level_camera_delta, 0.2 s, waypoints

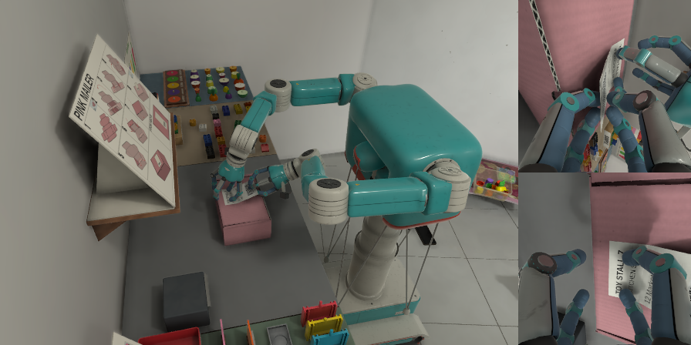R -114 838 902, -33 94 -8, 81 24 -53, 55, tips 0 -35 123, 34 0 123, 0 33 123, -35 0 123. L -18 833 928, -88 48 0, -29 -53 -80, 12, tips 0 13 122, 11 0 123, 0 -13 122, -12 0 122. Base. Camera 1721, 0 64 77, 100 0 0

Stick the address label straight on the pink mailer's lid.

R499507501500500500506t500500500i504500502m500506501r500500500 L501497499500500500529t500510501i520500499m500481501r488500501 B500500500
